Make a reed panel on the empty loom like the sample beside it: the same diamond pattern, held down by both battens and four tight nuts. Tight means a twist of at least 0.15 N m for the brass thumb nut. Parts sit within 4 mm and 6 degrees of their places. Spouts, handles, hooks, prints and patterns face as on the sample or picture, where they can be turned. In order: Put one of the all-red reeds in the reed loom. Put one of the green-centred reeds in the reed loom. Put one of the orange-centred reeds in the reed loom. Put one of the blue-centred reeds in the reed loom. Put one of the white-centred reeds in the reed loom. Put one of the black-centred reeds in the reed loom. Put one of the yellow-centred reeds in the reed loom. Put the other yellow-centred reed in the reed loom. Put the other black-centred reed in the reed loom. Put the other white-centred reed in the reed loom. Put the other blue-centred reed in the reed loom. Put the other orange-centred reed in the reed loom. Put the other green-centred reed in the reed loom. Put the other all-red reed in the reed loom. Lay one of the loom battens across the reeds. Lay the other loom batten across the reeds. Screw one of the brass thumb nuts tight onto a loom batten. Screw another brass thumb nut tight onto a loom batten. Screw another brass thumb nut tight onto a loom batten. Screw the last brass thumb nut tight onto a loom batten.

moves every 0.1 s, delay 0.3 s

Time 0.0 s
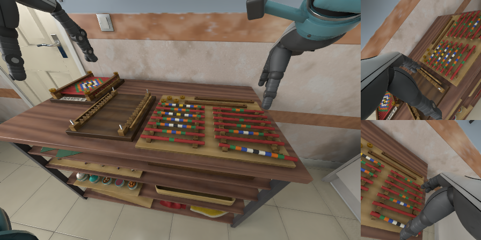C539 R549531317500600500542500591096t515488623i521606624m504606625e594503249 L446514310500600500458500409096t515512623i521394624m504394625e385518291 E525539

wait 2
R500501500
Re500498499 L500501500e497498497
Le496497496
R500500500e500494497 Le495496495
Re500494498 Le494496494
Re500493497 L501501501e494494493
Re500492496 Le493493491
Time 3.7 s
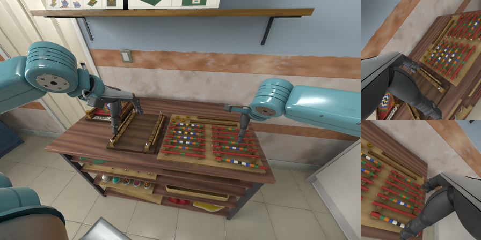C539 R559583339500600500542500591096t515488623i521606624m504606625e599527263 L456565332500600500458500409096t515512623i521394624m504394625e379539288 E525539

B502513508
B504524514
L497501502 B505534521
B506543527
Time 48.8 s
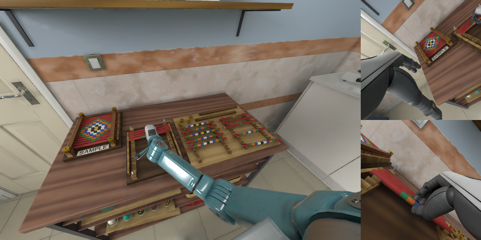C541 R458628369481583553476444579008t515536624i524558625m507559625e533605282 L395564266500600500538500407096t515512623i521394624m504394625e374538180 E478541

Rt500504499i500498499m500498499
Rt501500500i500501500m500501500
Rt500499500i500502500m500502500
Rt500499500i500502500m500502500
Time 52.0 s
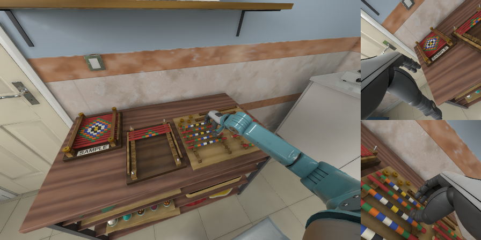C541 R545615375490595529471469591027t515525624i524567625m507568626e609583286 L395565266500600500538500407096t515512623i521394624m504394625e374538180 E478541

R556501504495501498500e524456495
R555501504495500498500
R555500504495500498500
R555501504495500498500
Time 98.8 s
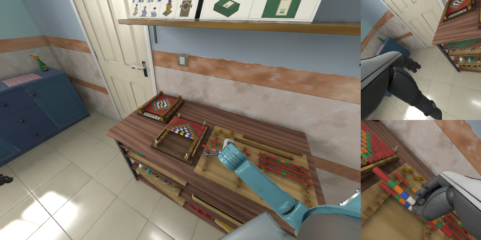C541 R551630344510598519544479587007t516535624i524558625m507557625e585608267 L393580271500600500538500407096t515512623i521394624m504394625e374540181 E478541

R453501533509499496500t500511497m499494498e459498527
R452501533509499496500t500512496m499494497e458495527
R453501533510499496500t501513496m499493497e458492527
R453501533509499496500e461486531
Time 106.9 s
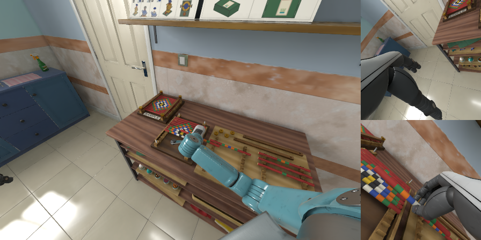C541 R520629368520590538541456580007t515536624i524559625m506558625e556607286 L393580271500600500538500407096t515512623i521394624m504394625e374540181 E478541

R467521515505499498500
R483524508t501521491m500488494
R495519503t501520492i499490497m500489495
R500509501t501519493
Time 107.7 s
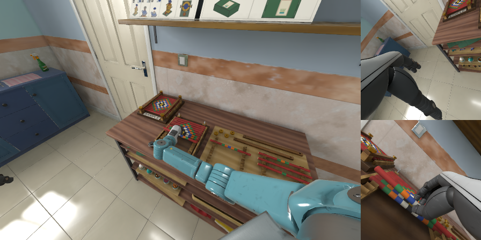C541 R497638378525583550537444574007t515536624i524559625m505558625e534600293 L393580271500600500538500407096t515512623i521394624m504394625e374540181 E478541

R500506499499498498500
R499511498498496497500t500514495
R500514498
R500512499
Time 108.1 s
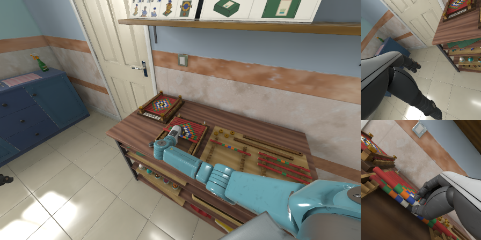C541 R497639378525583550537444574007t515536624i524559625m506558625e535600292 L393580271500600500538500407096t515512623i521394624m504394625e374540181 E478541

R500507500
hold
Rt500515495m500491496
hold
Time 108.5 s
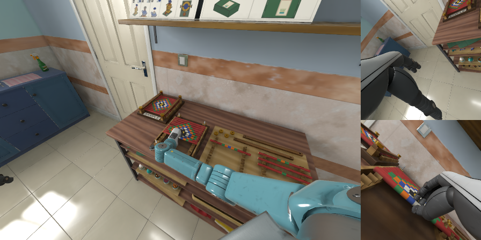C541 R497644377525583549533444576008t515536624i523559625m506558625e534600292 L393580271500600500538500407096t515512623i521394624m504394625e374540181 E478541

hold
Rt500508497i500497499m500495498
Rt500500499i500499500m499500500
Rt500499500i500501500m500501500
Rt500499500i500502500m500502500
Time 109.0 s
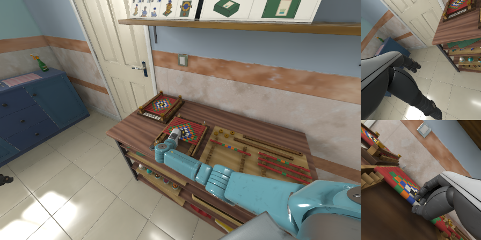C541 R497644378525583550533444576008t515536624i523559625m506558625e534600292 L393580271500600500538500407096t515512623i521394624m504394625e374540181 E478541

Rt500498500i500503500m500502500
Rt500498500i500504500m500503500
Rt500492500i500509501m500508500
Ri500510501m500509500
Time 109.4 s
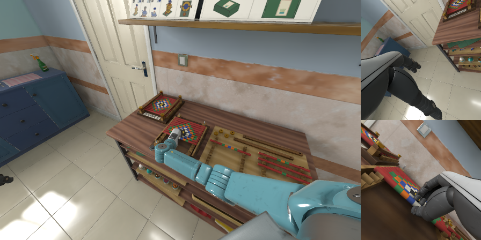C541 R497644378525583550533444576012t515534624i523560625m506561625e534600292 L393580271500600500538500407096t515512623i521394624m504394625e374540181 E478541

Rt500495500i501511501m500508500
Rm500505500
R500495501i500499500
R500486500t500499501i500496500m500499500
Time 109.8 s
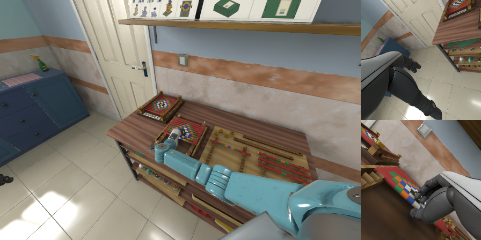C541 R497644377525583549533445576027t515527624i523570625m506568625e534600292 L393580271500600500538500407096t515512623i521394624m504394625e374540181 E478541

R505475499499500501500m500497501
R515465498496501502500m500497500
R531467496494501503500i500499500
R545481493492501504500e544510496
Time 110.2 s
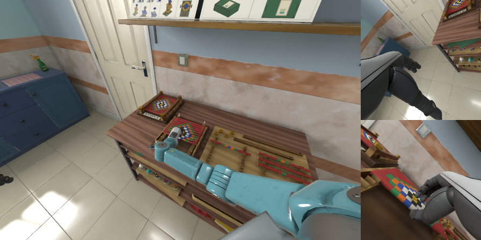C541 R498639377525584549533445577028t515526625i524569626m506569625e537601292 L393580271500600500538500407096t515512623i521394624m504394625e374540181 E478541

R555494490492502504500e549510493
R557499490492502505500
R557500490492501505500
R557500490491501505500
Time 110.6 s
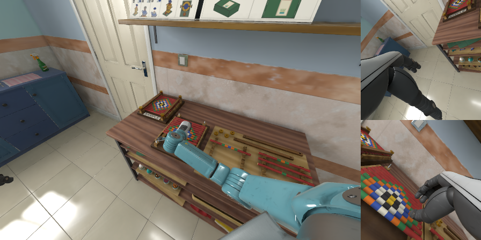C541 R515630374521589539537455581027t515526625i524568626m506568625e554605290 L393580271500600500538500407096t515512623i521394624m504394625e374540181 E478541

R557501490491502504500
R557501490491502504500e544494488
R557501490492502505500e545490487
R557501490492502505500
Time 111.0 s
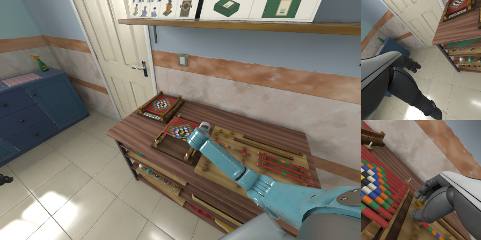C541 R538630370515595528541469586027t515526625i524568626m506568625e573606285 L393580271500600500538500407096t515512623i521394624m504394625e374540181 E478541

R554506490492502504500
R549514491493501504500
R537520493495501503500
R521522496
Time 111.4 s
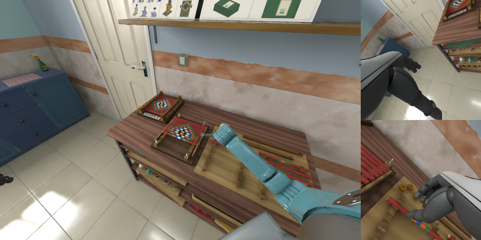C541 R562632365509598516545482587027t515526625i524568626m506568625e591602279 L393580271500600500538500407096t515512623i521394624m504394625e374540181 E478541

R507518499
R501509500
hold
R500500500
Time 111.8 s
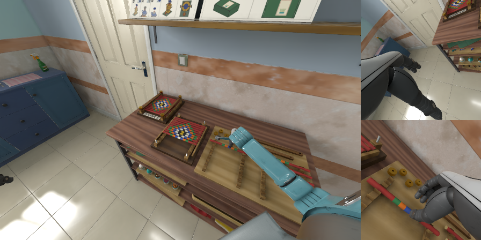C541 R572640363506599511546487588027t515526625i524568626m506568625e596600273 L393580271500600500538500407096t515512623i521394624m504394625e374540181 E478541

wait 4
R499499501
hold
hold
hold
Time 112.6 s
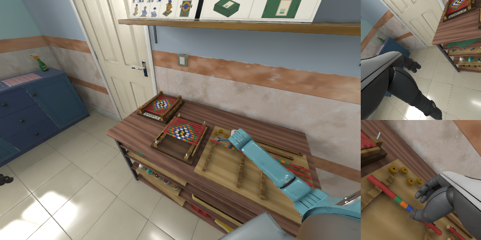C541 R572640363506599512546487588027t515526625i524568626m506568625e596601273 L393580271500600500538500407096t515512623i521394624m504394625e374540181 E478541

R500509500t500506500i500495500m500495500
R500518501501499500500m500490500
R500519501t500506500i500494500m500495500
R500514500t500506500i500494500m500495500
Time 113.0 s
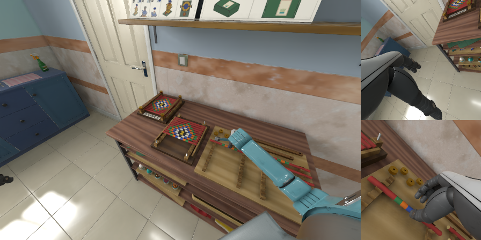C541 R572641364506599512546487588025t515527625i524567626m506567625e596601273 L393580271500600500538500407096t515512623i521394624m504394625e374540181 E478541

R500508500t501504499i500498500
R500504500t502517494i499492497m500492497
Rt500504499i500497499m500499499
R500500500t501509497i499494498m500496498
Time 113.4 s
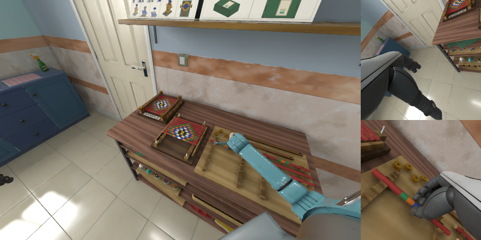C541 R572647364506599512545486588011t515534625i524560626m506560625e594602272 L393580271500600500538500407096t515512623i521394624m504394625e374540181 E478541

R500498500t502517494i498490497m499491496
R500495500t503526489i497487495m499488494e504497502
R500488500t503524490
R500480500i498488496m500489495
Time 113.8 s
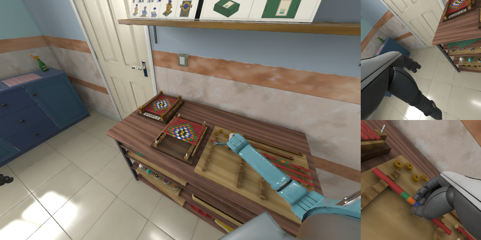C541 R572647364506599512545486588008t515536624i524559625m506559625e594602272 L393580271500600500538500407096t515512623i521394624m504394625e374540181 E478541

R495468501502500499500t502522491m500490495
R488461501503500498500t502521492m500490496
R473467503505500497500t502520493i499489496m499491496
R459479505507500496500t502517494i499491497m499492497
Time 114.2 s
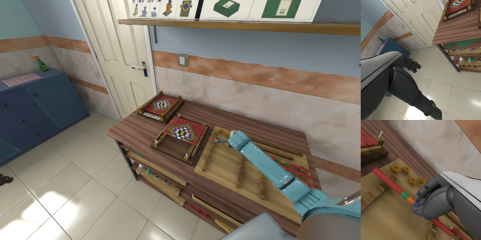C541 R571639364507599513545485588007t515536624i523559625m506559625e596601274 L393580271500600500538500407096t515512623i521394624m504394625e374540181 E478541

R450490506508500496500t501515495i499492497m500493497e468511516
R447497506508499496500t501513496i498494498m500494498
R447500506508499496500t501511497m500495498
R447501506508500496500t501510497i499496498m500496498
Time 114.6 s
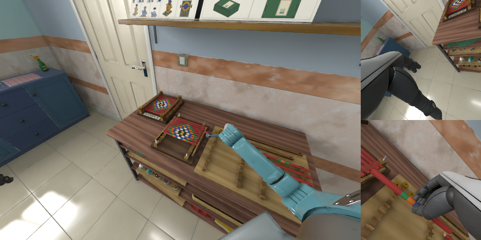C541 R556629366512597522544475586007t515536624i524558625m506559625e587603279 L393580271500600500538500407096t515512623i521394624m504394625e374540181 E478541

R447501506508500496500t501508497
R446501507507499496500t501507498i500497499m500497499
R447501507507499497500t501508498i499496499m499496498e459499512
R447500506508499497500t501512496i499494498m499494497e459496512
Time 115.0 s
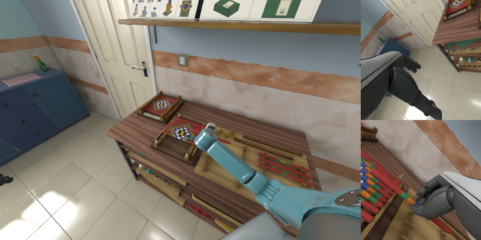C541 R534629369517593533542462583008t515535624i524559625m507559625e570607284 L393580271500600500538500407096t515512623i521394624m504394625e374540181 E478541

R447501506508499496500t501514495i499493498m499493497
R448503506508499496500
R452510505507500497500
R459518505505500498500i498493498m500493497
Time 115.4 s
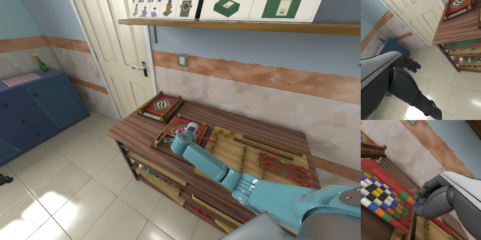C541 R512629372522587543539451578008t515536624i524559625m506559625e552606288 L393580271500600500538500407096t515512623i521394624m504394625e374540181 E478541

R475522503
R490521501501499500500
R498513500t501512496
R500505500
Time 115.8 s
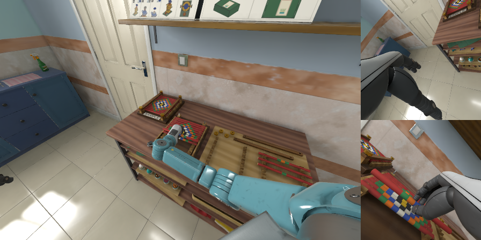C541 R496635374525583550537444574008t515536624i524559626m506559625e535602290 L393580271500600500538500407096t515512623i521394624m504394625e374540181 E478541

Rt501511497
Ri499494498m500494498
R501500500
R501503500500501501500t501511497i500495498m500495498
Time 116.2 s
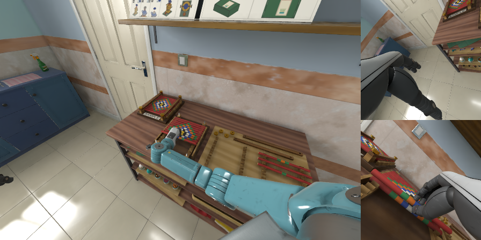C541 R495638374525583550537444574008t515536624i523559626m506559625e534602290 L393580271500600500538500407096t515512623i521394624m504394625e374540181 E478541

R501509500500501502500t501509497i500496498m499496498
R500513500500501502500t501507498i500497499m499497498
R500514500t501506498e497497504
R500510500t501508498m500496498e499497505
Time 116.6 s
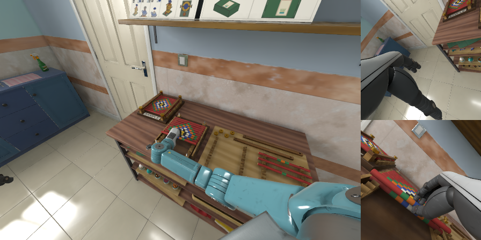C541 R495640374524583550538444574008t515535625i524558625m507559625e534602289 L393580271500600500538500407096t515512623i521394624m504394625e374540181 E478541

Rt501510497i499495498m500495498
Rt501512496i499494498m500494498
hold
hold
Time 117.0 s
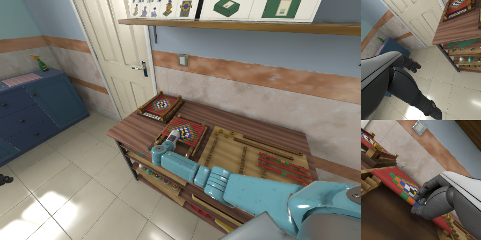C541 R495644374523583550539444573009t515535624i524559625m506559625e533601291 L393580271500600500538500407096t515512623i521394624m504394625e374540181 E478541

hold
R500500500500500500500
hold
hold
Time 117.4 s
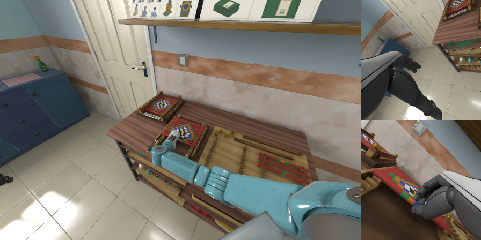C541 R495644374523583550539444573008t515536624i524559625m507559625e533601291 L393580271500600500538500407096t515512623i521394624m504394625e374540181 E478541

hold
Rt501510497
R500501500t500505499i499498499m500497499
R500502500t500499500i500501500m500501500
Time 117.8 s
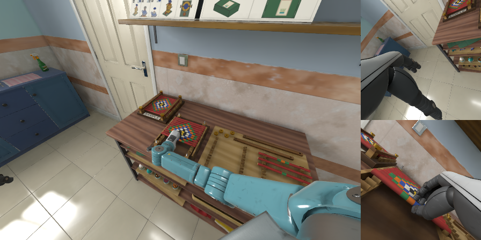C541 R495644374523583551539444573008t515536624i524559625m507559625e533601291 L393580271500600500538500407096t515512623i521394624m504394625e374540181 E478541

hold
Rt500499500i500502500m500502500
Rt500498500i500502500m500503500
Rt500496500i500504500m500504500
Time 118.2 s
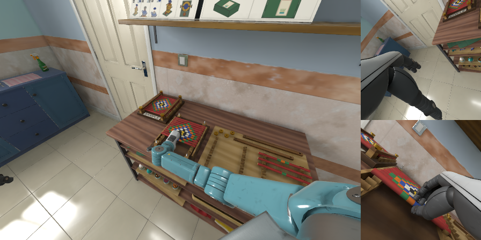C541 R495644374523583551539444573011t515534625i524560625m507560625e533601291 L393580271500600500538500407096t515512623i521394624m504394625e374540181 E478541

Rt500493500i500508500m500508500
Ri500509500m500509500
Ri499508500m500509501
Ri499501500
